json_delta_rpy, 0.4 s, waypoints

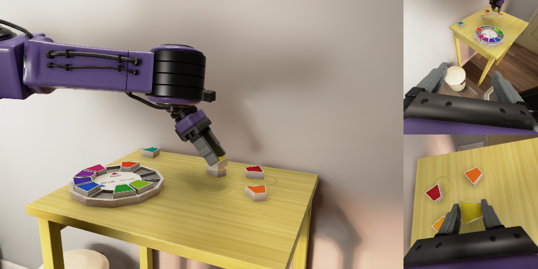R 280 -671 87, -32 -52 -79, -84 54 -1, 44. L 448 36 250, 5 -83 -56, -100 1 -10, 94. Camera -555 -445 382, 94 -21 -27, -22 -98 0

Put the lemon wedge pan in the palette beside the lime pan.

{"right": {"position": {"x": 11.6, "y": 97.7, "z": -0.8}, "rotation": {"roll": 0.4, "pitch": 0.5, "yaw": -45.9}, "grip": 0.42}, "left": {"position": {"x": -0.1, "y": 0.0, "z": 0.2}, "rotation": {"roll": 0.0, "pitch": 0.0, "yaw": 0.3}}}
